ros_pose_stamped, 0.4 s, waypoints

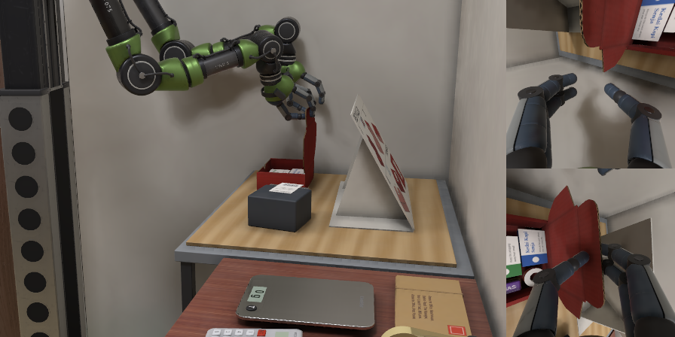R 649 7 222, 75 27 -61, 66 -15 74, 3, tips 0 -11 144, 12 14 146, -12 5 146. L 673 139 230, 59 -7 -80, -77 22 -59, 40, tips 0 29 146, 12 -28 146, -12 -28 147. Base. Camera 510 -1699 468, -1 97 -23, 100 1 0
right_pose: {position: {x: 0.6491, y: 0.0074, z: 0.2222}, orientation: {x: 0.642, y: 0.627, z: 0.401, w: 0.185}}
right_gripper: {position: 0.0032}
right_thumb: {thumb_x: 0.0000, thumb_y: -0.0107, thumb_z: 0.1440}
right_index: {index_x: 0.0115, index_y: 0.0138, index_z: 0.1460}
right_middle: {middle_x: -0.0115, middle_y: 0.0054, middle_z: 0.1456}
left_pose: {position: {x: 0.6726, y: 0.1395, z: 0.2300}, orientation: {x: -0.585, y: 0.748, z: -0.223, w: 0.222}}
left_gripper: {position: 0.0397}
left_thumb: {thumb_x: 0.0000, thumb_y: 0.0291, thumb_z: 0.1455}
left_index: {index_x: 0.0115, index_y: -0.0278, index_z: 0.1464}
left_middle: {middle_x: -0.0115, middle_y: -0.0275, middle_z: 0.1465}
base: {forward: 0.0000, left: 0.0000, turn_left: 0.000}

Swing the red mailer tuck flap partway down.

right_pose: {position: {x: 0.6119, y: 0.0157, z: 0.2089}, orientation: {x: 0.571, y: 0.606, z: 0.469, w: 0.293}}
right_gripper: {position: 0.0000}
right_thumb: {thumb_x: 0.0000, thumb_y: -0.0012, thumb_z: 0.1402}
right_index: {index_x: 0.0115, index_y: 0.0057, index_z: 0.1432}
right_middle: {middle_x: -0.0115, middle_y: -0.0025, middle_z: 0.1419}
left_pose: {position: {x: 0.6719, y: 0.1394, z: 0.2304}, orientation: {x: -0.585, y: 0.748, z: -0.223, w: 0.222}}
left_gripper: {position: 0.0400}
left_thumb: {thumb_x: 0.0000, thumb_y: 0.0290, thumb_z: 0.1451}
left_index: {index_x: 0.0115, index_y: -0.0281, index_z: 0.1465}
left_middle: {middle_x: -0.0115, middle_y: -0.0277, middle_z: 0.1462}
base: {forward: 0.0000, left: 0.0001, turn_left: 0.000}
